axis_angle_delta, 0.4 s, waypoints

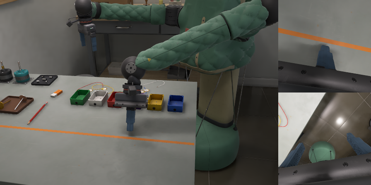R 739 -224 144, 0 0 -100, 0 -100 0, 110. L 929 387 25, 35 29 -89, 64 -77 0, 0. Camera 1377 1035 569, -54 -71 -46, -78 62 -4

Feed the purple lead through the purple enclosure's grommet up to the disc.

right position: 0.0 0.0 0.0
left position: 1.8 2.6 0.0; rotation: 0.66 -0.76 0.00 6.1
